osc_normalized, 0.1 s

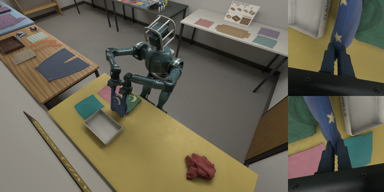R 570 -69 223, 41 2 -91, 91 3 41, 7. L 563 59 219, 40 2 -91, -91 -4 -40, 8. Base. Camera 958 638 1125, -46 -41 -78, -65 76 -2

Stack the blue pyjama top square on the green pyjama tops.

[-0.041, 0.002, -0.040, 0.002, -0.016, -0.012, 0.88, -0.040, -0.005, -0.042, 0.003, -0.009, 0.000, 0.86, 0.000, 0.000, 0.000]
